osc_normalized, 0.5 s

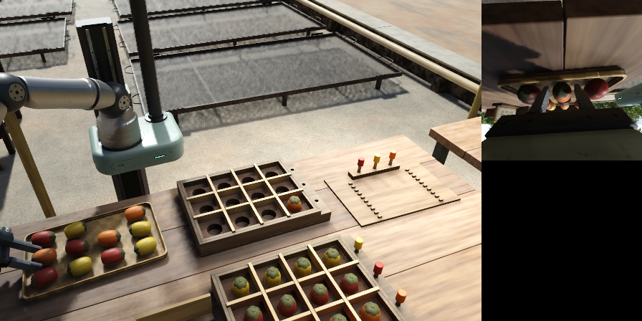R 514 -277 29, -2 71 -71, -100 -3 0, 49. Base. Camera 1307 -20 802, -75 29 -59, 37 93 -1

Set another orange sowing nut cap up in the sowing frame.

[0.001, 0.005, 0.072, -0.014, -0.001, 0.001, 0.41, 0.000, 0.000, 0.000]
